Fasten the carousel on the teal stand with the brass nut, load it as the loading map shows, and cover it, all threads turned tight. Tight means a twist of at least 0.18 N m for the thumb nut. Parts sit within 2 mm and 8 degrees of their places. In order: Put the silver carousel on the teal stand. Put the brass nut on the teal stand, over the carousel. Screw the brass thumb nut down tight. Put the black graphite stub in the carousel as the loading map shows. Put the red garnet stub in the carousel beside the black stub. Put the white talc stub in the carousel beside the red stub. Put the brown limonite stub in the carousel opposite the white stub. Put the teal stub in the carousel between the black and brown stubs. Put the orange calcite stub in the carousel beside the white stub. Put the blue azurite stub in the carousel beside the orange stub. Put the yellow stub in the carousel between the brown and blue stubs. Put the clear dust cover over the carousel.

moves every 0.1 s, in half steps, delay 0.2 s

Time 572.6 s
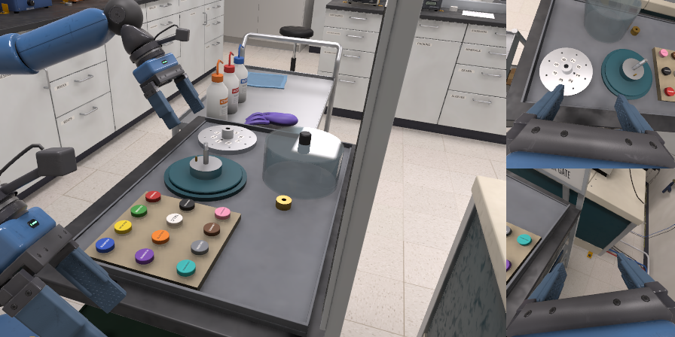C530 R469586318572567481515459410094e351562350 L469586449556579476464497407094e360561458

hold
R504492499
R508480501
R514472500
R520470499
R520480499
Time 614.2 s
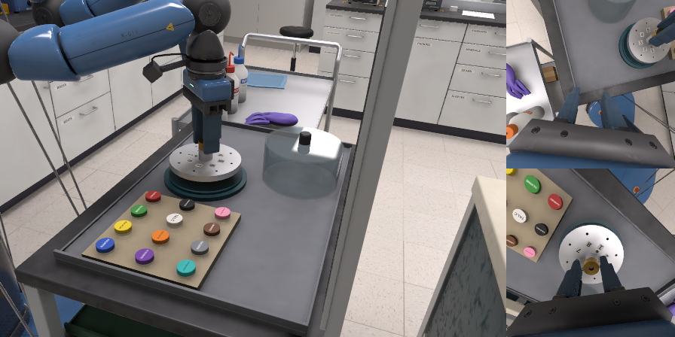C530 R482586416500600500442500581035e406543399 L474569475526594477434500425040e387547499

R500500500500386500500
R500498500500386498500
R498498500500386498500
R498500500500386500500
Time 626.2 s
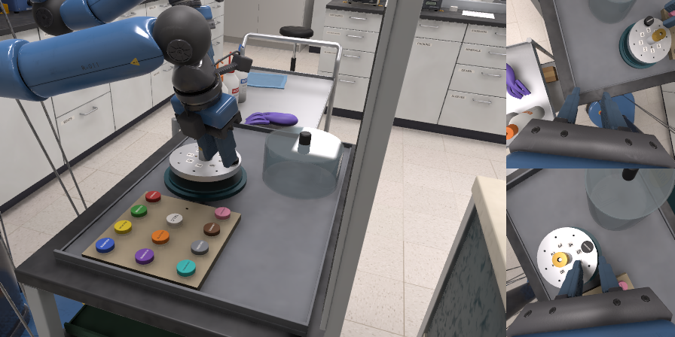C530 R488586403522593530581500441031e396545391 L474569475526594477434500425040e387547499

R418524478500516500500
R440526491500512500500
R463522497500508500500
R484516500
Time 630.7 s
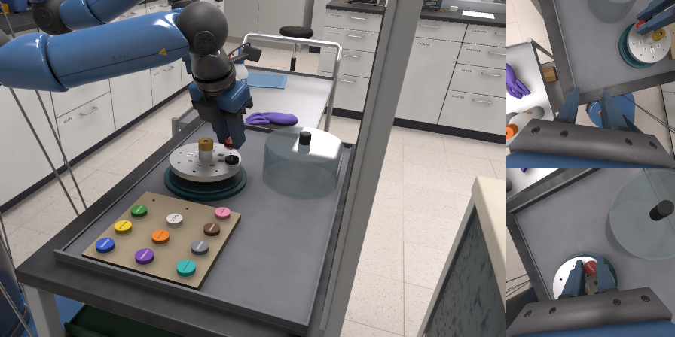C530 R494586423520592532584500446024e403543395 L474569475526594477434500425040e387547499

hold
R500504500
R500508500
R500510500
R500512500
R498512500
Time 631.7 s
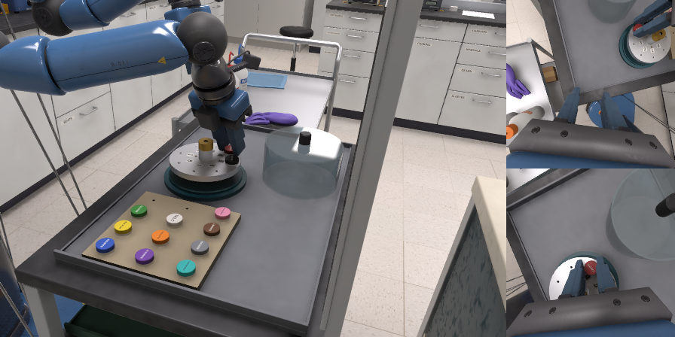C530 R494590423521592532584500446024e403544395 L474569475526594477434500425040e387547499

hold
R500500500498500502510
R500500500498500500507
R500500500500500500500
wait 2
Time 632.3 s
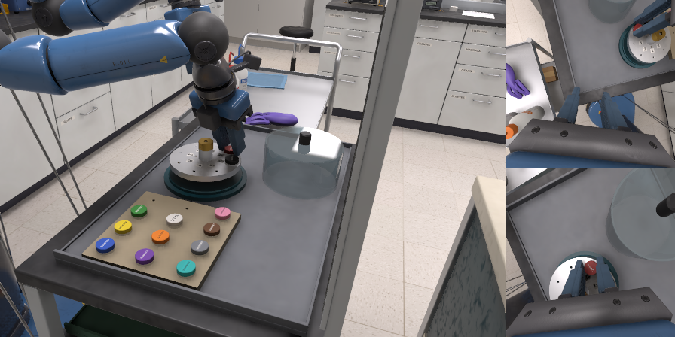C530 R494590423520593532584500446024e403544395 L474569475526594477434500425040e387547499

R500500500
R500490500
R500470500
R494450487
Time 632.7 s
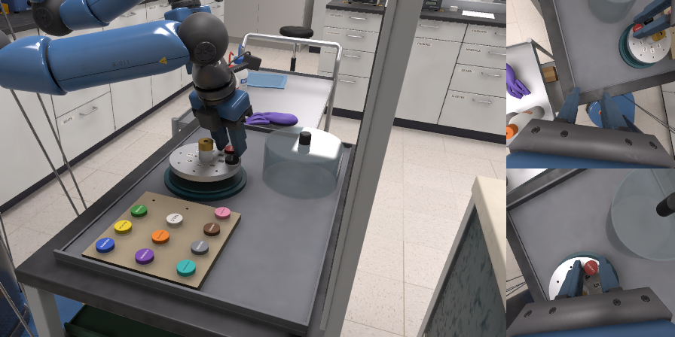C530 R494590423520593532584500446031e403544395 L474569475526594477434500425040e387547499

R482438462500502500500
R472446433500506500503
R462468411498508500500
R456490397498508502500
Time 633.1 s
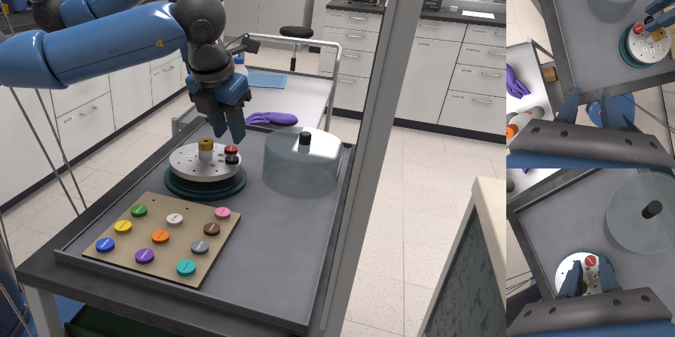C530 R492580420521593532584500446031e403544394 L474569475526594477434500425040e387547499

R451504390498508502500
R454522394498508500500
R457544403498508500500
R466558420498506502500
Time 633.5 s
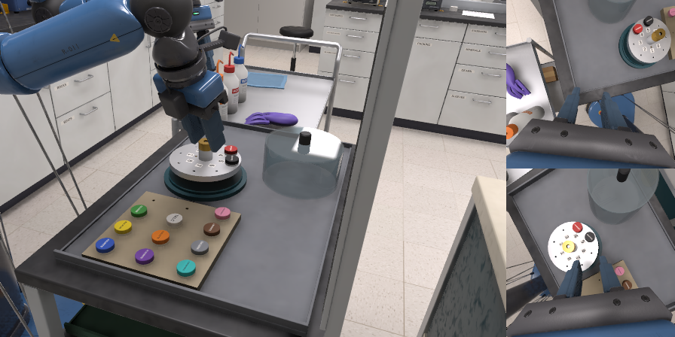C530 R483576398522593530580500440034e395546390 L474569474526594477434500425040e387547499

R475564441498504502500
R484554462
R491534481500502500500
R497516492
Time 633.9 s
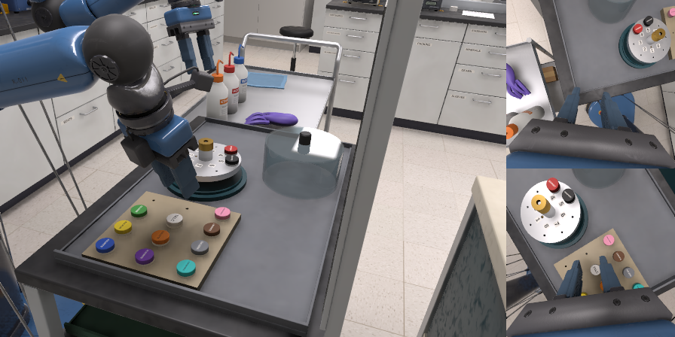C530 R476588381523593528578500437034e388547389 L474569475526594477434500425040e387547499

hold
hold
R500500500
hold
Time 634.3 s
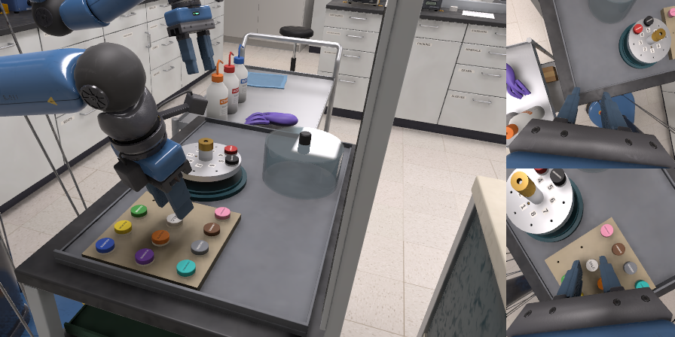C530 R475593378523593528577500436034e387547389 L474569475526594477434500425040e387547499

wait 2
R500510500
R500520500
R500524500
R500520500500500498483
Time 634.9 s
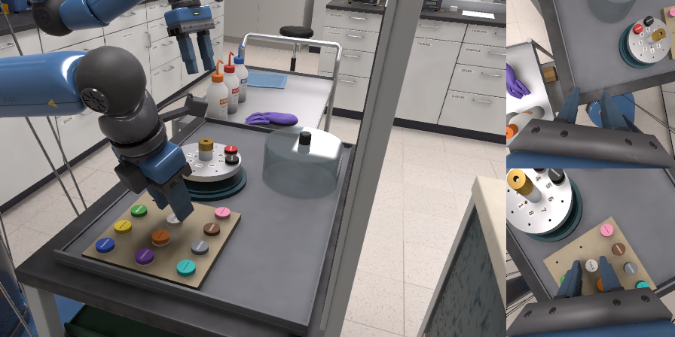C530 R475594378523593528577500436034e386547389 L474569475526594477434500425040e387547499

R500512500
R500504500
hold
R500500500
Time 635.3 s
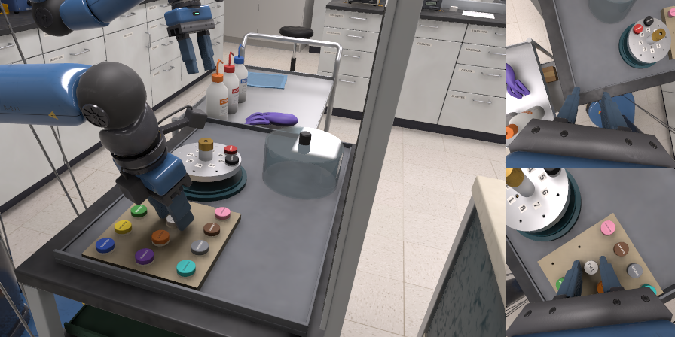C530 R475598378523593528577500436034e386547389 L474569475526594477434500425040e387547499

hold
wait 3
R500482500
R500458502
R502430514500494500500
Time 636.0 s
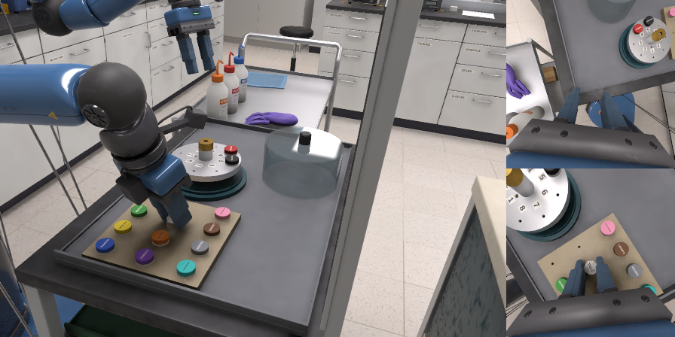C530 R475598378524593528577500436023e386547389 L474569475526594477434500425040e387547499

R506412529500488500500
R511408549500480502500
R514416565500472502500
R519442584500464500500
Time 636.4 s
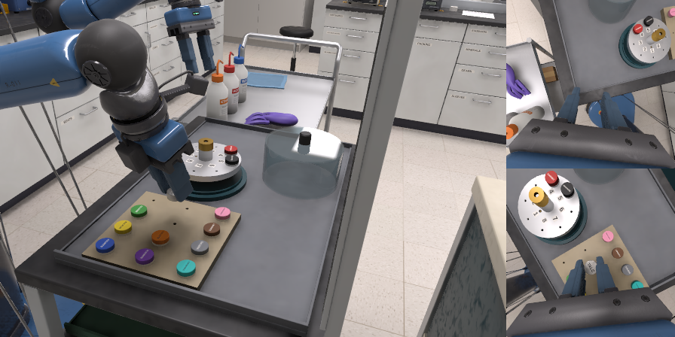C530 R475584381523593529580499439023e388547389 L474569474526594477434500425040e387547499

R521470598500456500500
R522492610502452500500
R525508614502450500500
R522526608502452500500
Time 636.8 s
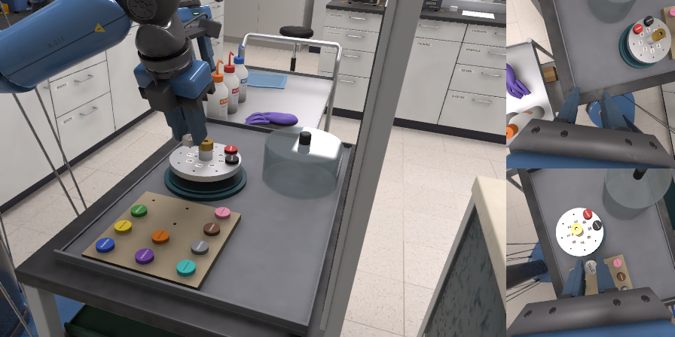C530 R479571398514594533593499462023e397545389 L474569475526594477434500425040e387547499

R521544598502456500500
R515554575502468500500
R510552551500478500500
R506538527500486498500
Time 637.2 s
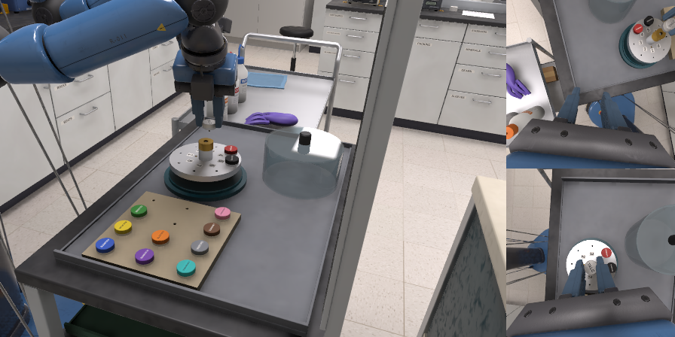C530 R484576422501593536600500498023e407542395 L474569475526594477434500425040e387547499

R504524512
R501514504
R500508500
hold
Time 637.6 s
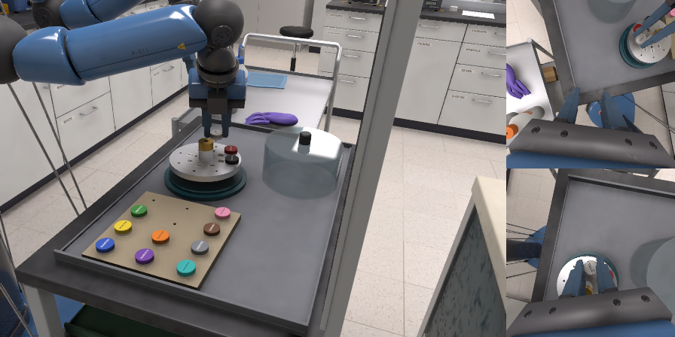C530 R486585430497593536600500509023e409541397 L474569475526594477434500425040e387547499

hold
hold
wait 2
R498504502
R498508502
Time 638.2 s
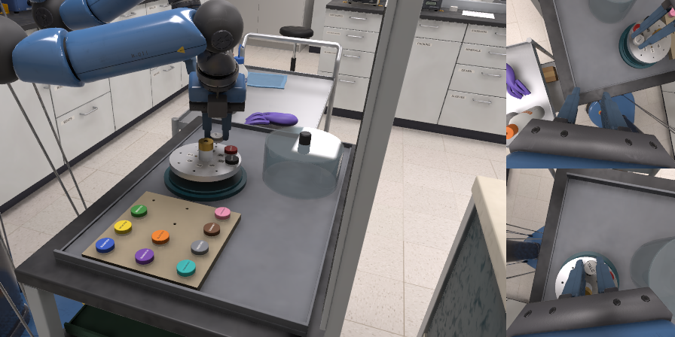C530 R486586430497593536600499509023e409542397 L474569475526594477434500425040e387547499

R498510502
R500510502
R500510500
R500510500
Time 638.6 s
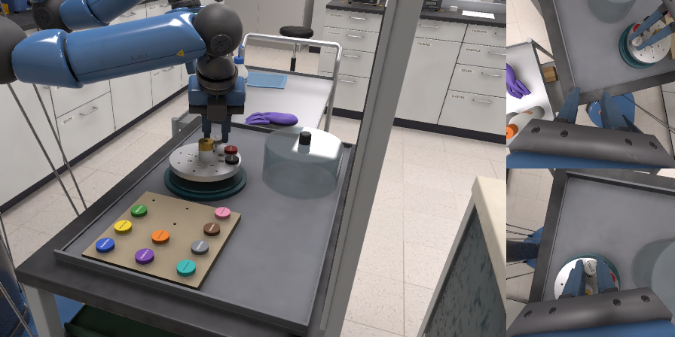C530 R486588430497593536600499509023e409542397 L474569475526594477434500425040e387547499

hold
R498502500
hold
hold
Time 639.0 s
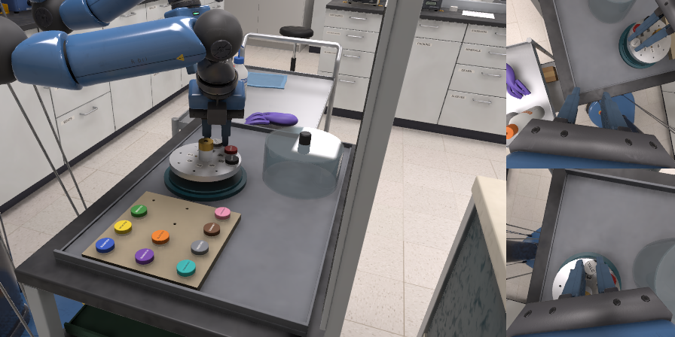C530 R486590430497593536600499509023e409542397 L474569475526594477434500425040e387547499

R500500500500498500510
R500500500500498500507
hold
hold
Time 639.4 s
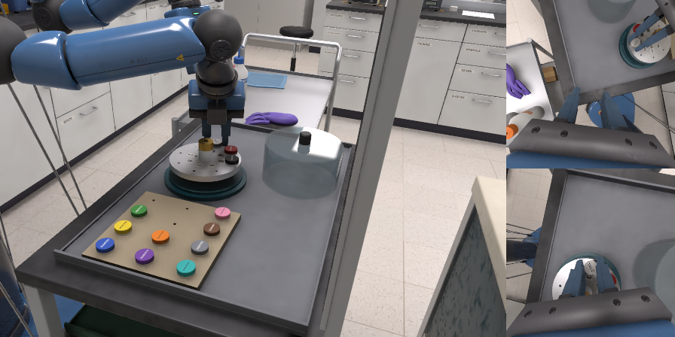C530 R486590430497593536600499510023e408542397 L474569475526594477434500425040e387547499

hold
hold
R500490500
R500474500
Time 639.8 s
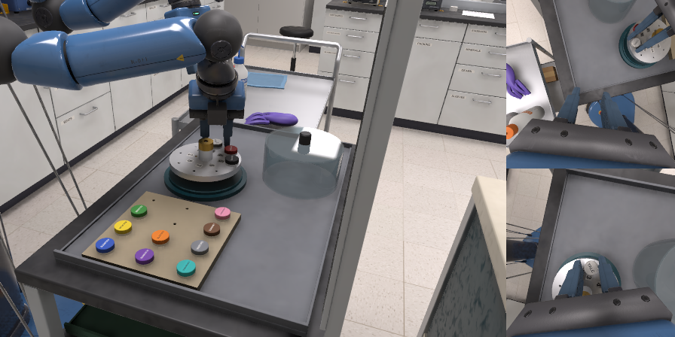C530 R486590430497593536600499510030e408542397 L474569475526594477434500425040e387547499

R500458488500508500500
R503444465500520500500
R503448439500532502504
R506462416498544502500
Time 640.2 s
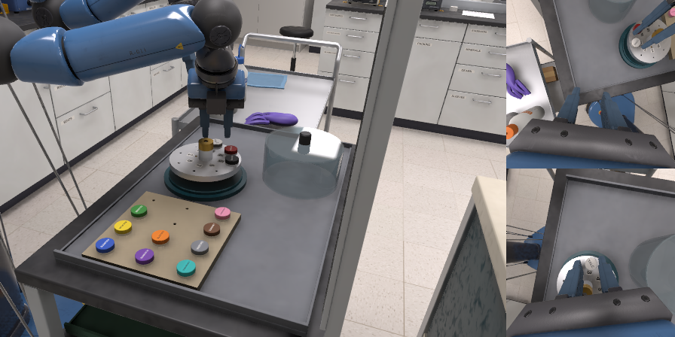C530 R486583428499593536600499505030e408542397 L474569475526594477434500425040e387547499

R507478400498554500500
R508492390498558500500
R507504386498560502500
R507514388496560503500
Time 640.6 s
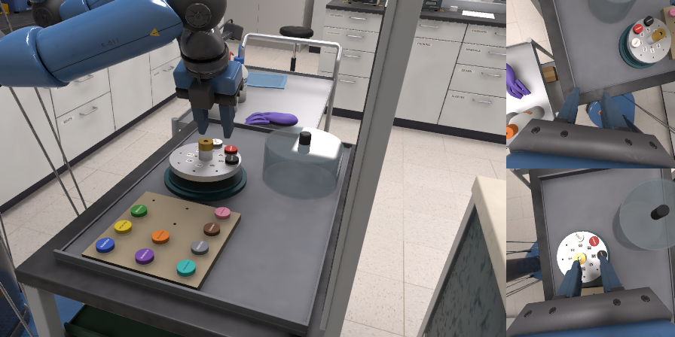C530 R487576409511594534595500470034e405543392 L474569475526594477434500425040e387547499

R508532394496556503500
R508548404498550500500
R505558422498542500500
R502558445498530500500
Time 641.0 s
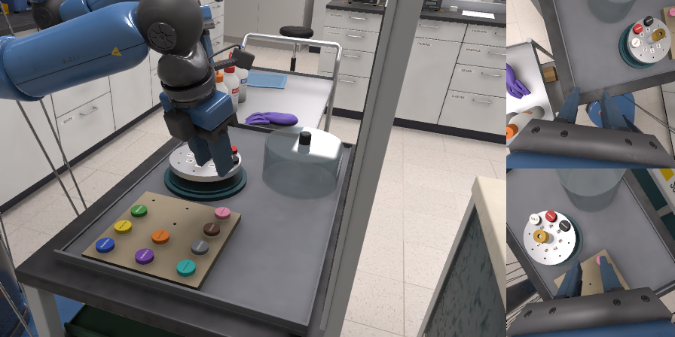C530 R489580385522594525574501432034e401544387 L474569475526594477434500425040e387547499

R501546465498518500500
R501530482498510500500
R501514494
hold
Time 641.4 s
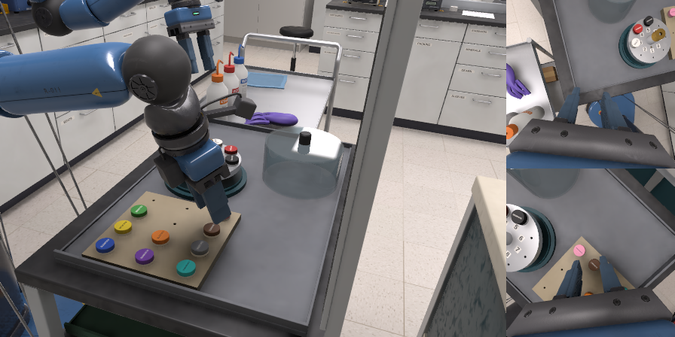C530 R490591374526594520559501419034e398545386 L474569474526594477434500425040e387547499

R500500500
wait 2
R500510500
R502522498498502500500
R502524498
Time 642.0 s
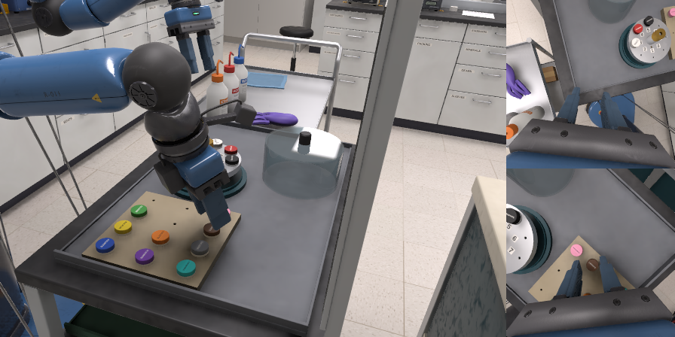C530 R490593373527595519558500419034e398545386 L474569475526594477434500425040e387547499

R500520500500500500482
R500512500
R500506500
hold
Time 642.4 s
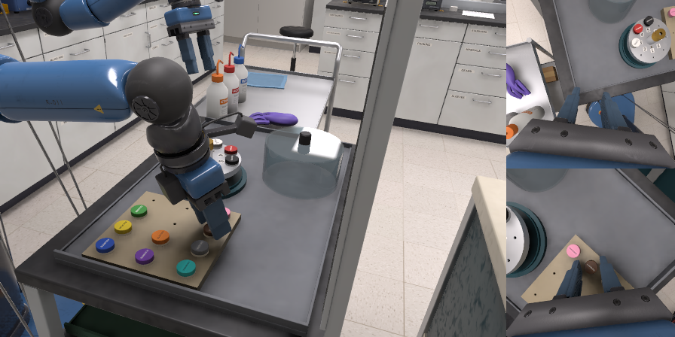C530 R490597373527595518557500418034e398545386 L474569475526594477434500425040e387547499

hold
hold
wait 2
R498484500500500500504
R497470505
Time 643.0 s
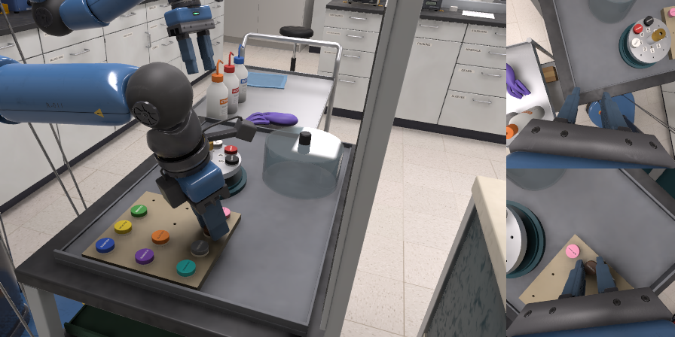C530 R490598373527595518557500418023e398545386 L474569475526594477434500425040e387547499

R491466522500496500500
R484466545500490500500
R478468568500484500500
R472468585500480502500
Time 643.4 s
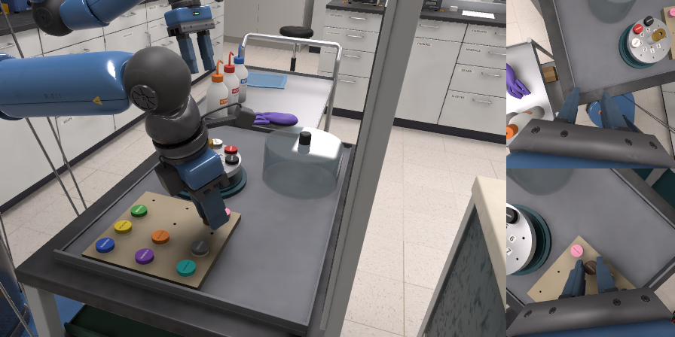C530 R489593375527595519558499419023e397545386 L474569474526594477434500425040e387547499

R469470592500478502500
R469474590502480500500
R475488575502484500500
R482502553502486500500
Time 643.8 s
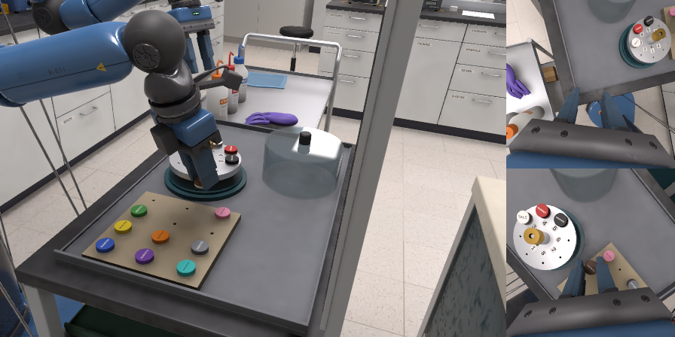C530 R483586392523595521569499428023e392546390 L474569475526594477434500425040e387547499

R490506530
R494506515500496500500
R499506506
R500506502
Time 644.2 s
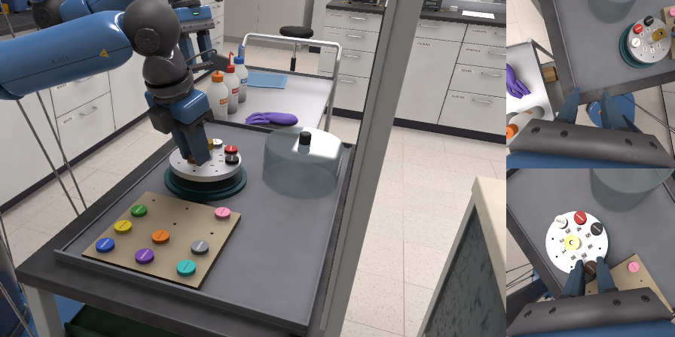C530 R479585404521595524576499435023e389547392 L474569475526594477434500425040e387547499

hold
hold
hold
hold
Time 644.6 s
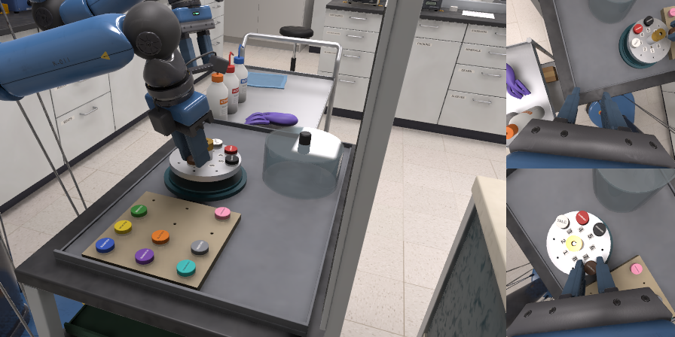C530 R479586405521595524576499435023e388547392 L474569475526594477434500425040e387547499

hold
R498504500
R498508500
R500510500
R500510500
R500512500
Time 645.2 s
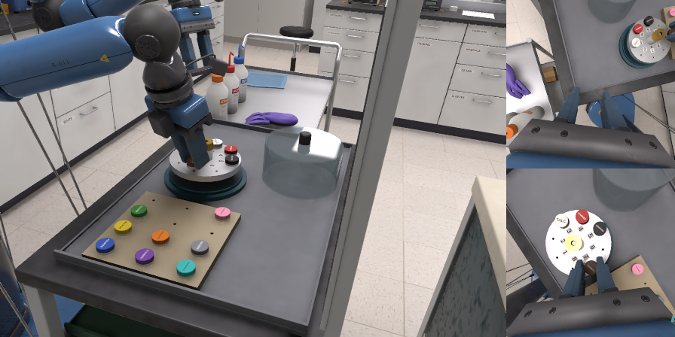C530 R479588405521595524576499435023e388547392 L474569475526594477434500425040e387547499

R500512498
hold
hold
R500500500500500500510
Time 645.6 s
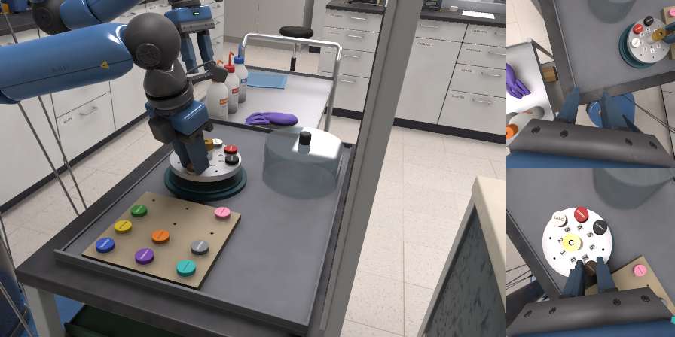C530 R479590405521595524576500435023e388547392 L474569475526594477434500425040e387547499

R500500500500500500507
hold
hold
R498498500
R498484500
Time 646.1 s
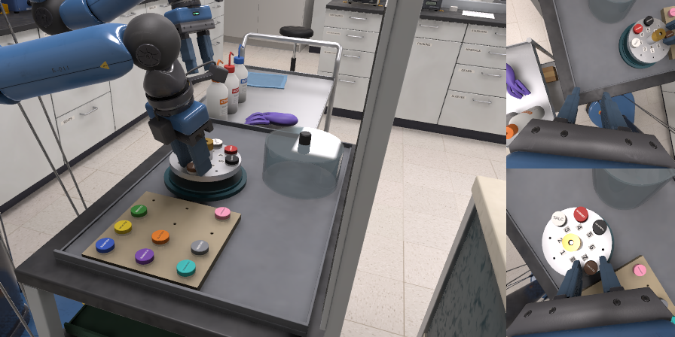C530 R479590405521595524576500435033e388547392 L474569475526594477434500425040e387547499

R499472496
R503480467500506500500
R506492434502510500504
R508498408502514500500
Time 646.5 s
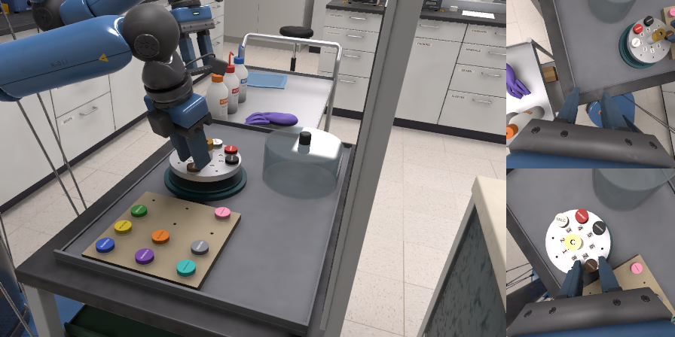C530 R479586404521595524576499435030e388547392 L474569475526594477434500425040e387547499

R508500394502516500500
R507502386502518500500
R507502384500518498500
R507508388500516498500
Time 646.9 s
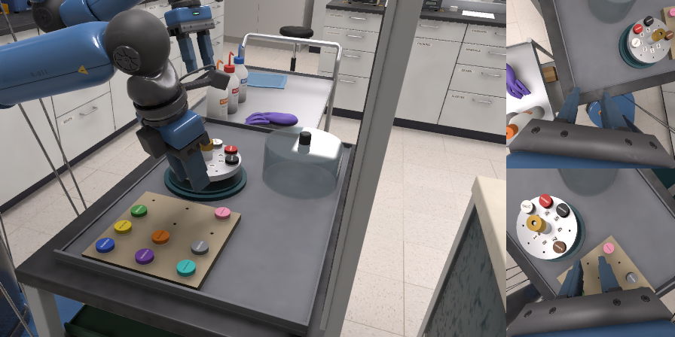C530 R481586383524594524568501427034e390546389 L474569475526594477434500425040e387547499

R508516394500516500500
R507522414500514500500
R505524437500510498500
R502520461
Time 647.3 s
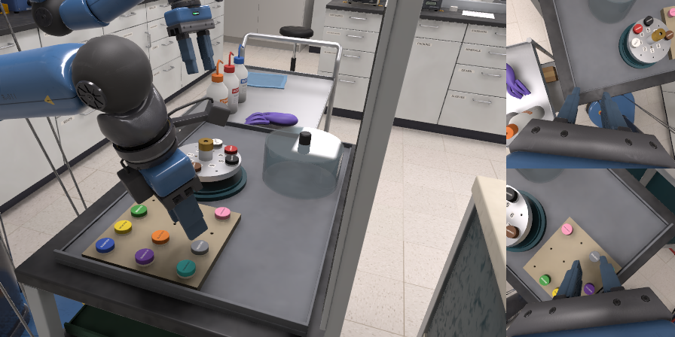C530 R482589359528594521559501419034e395545384 L474569475526594477434500425040e387547499

R501512482498504500500
R499506496
R500502500
hold
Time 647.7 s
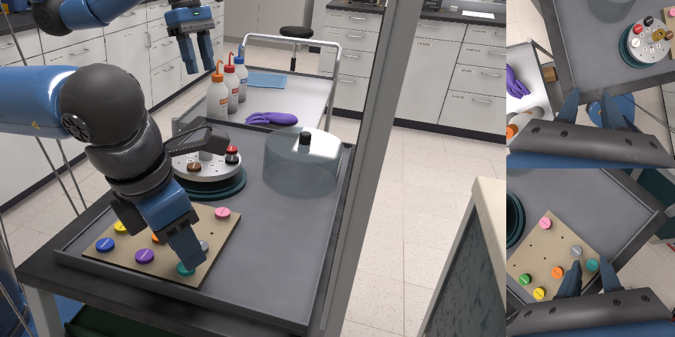C530 R483592352529594520555501417034e397544381 L474569474526594477434500425040e387547499

hold
hold
R500512500
R500522500500498498500
R500522502
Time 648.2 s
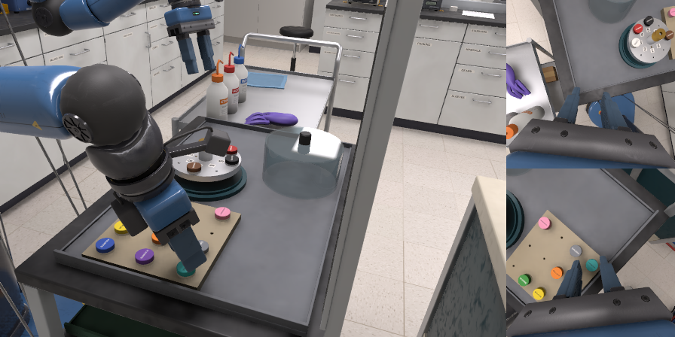C530 R483593352529594520555500417034e397544381 L474569475526594477434500425040e387547499

R500520500500500500482
R500512500
R500504500
hold
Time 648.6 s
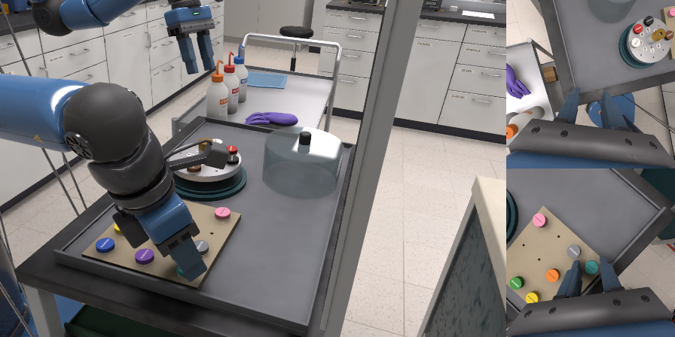C530 R483597352529593520556500417034e397544381 L474569475526594477434500425040e387547499

hold
hold
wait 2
R500482500500500500504
R501462504
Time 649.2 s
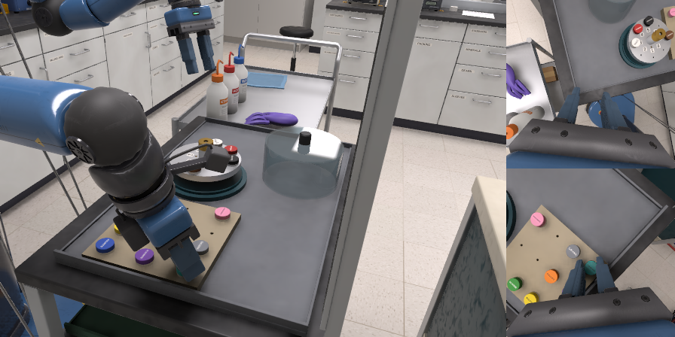C530 R483598352529594520556500417023e397544381 L474569475526594477434500425040e387547499

R502444526500496500500
R504436552500492500500
R508450580500488500500
R511470601502484500500
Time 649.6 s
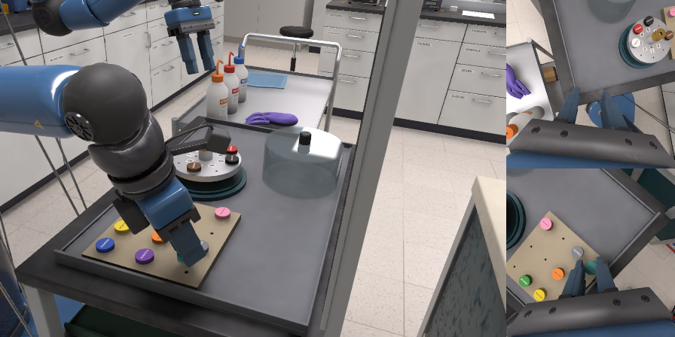C530 R483591354529593520557500418023e397545381 L474569474526594477434500425040e387547499

R511488614502482500500
R512496620502482500500
R514500621502482500500
R513500617502484500500
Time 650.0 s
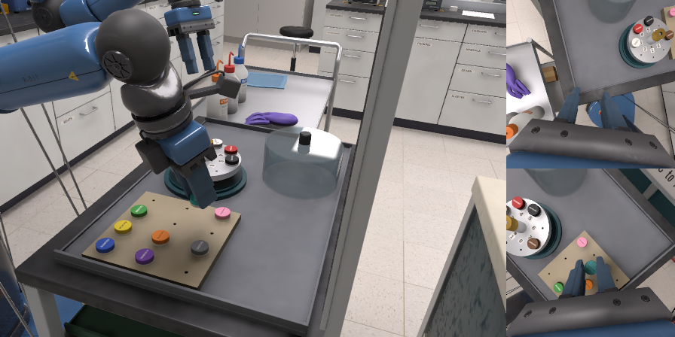C530 R485583375527594523565500424023e396545386 L474569475526594477434500425040e387547499

R511504598500486500500
R507508574500488500500
R505510544
R503510522502496498500
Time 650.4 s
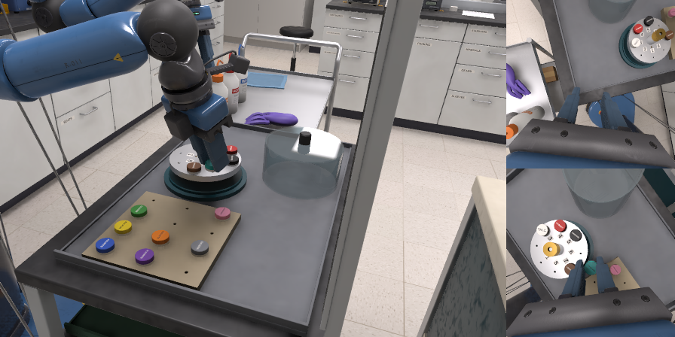C530 R488583397524594526573500432023e396545391 L474569475526594477434500425040e387547499

R501506506
R500506500
hold
hold
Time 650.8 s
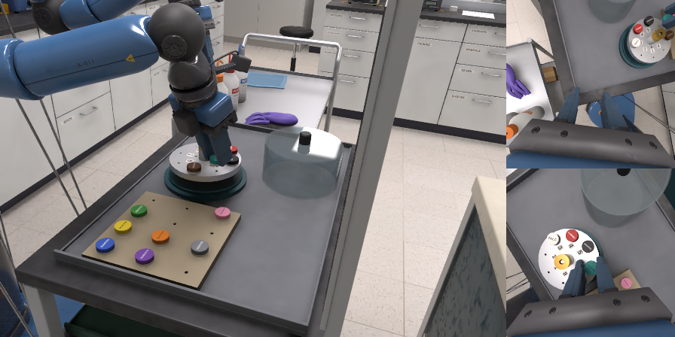C530 R489586406523593527577500436023e396545392 L474569475526594477434500425040e387547499

hold
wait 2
R498502502
R498506502
R498510502
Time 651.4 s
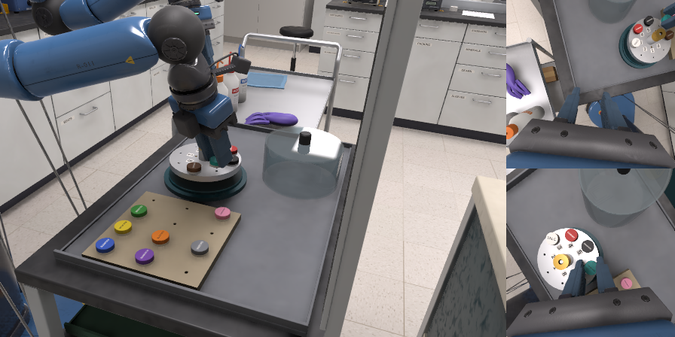C530 R489586406523593527577500436023e396545392 L474569475526594477434500425040e387547499

R500512502
R500512500
R500510500
R500506500
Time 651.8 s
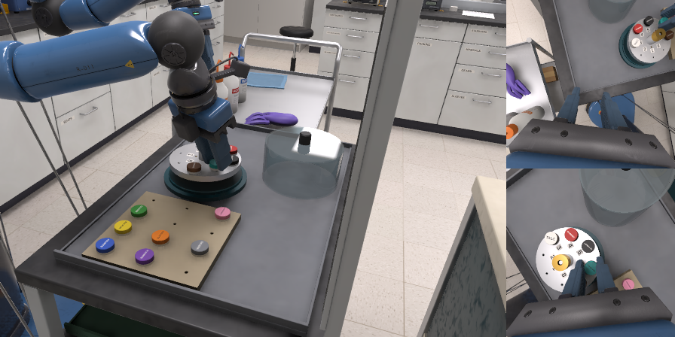C530 R489588406524593527577499436023e396545392 L474569475526594477434500425040e387547499

hold
hold
R498500500500500502510
R498500500500500502507
hold
